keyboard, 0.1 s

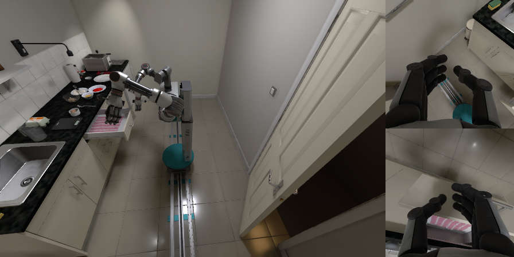R -632 1036 1431, -29 96 -1, 49 13 -86, 11, tips 0 -16 144, 23 13 146, 0 13 146, -23 13 146. L -455 547 637, -26 75 -61, -78 21 58, 13, tips 0 17 145, 23 -14 146, 0 -14 146, -23 -14 146. Base. Camera 1910, 2 68 73, 100 -3 0

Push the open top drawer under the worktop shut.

R> d1 f19 w11 q1 j1 z3 L> d3 f2 s6 k1 q2 j1
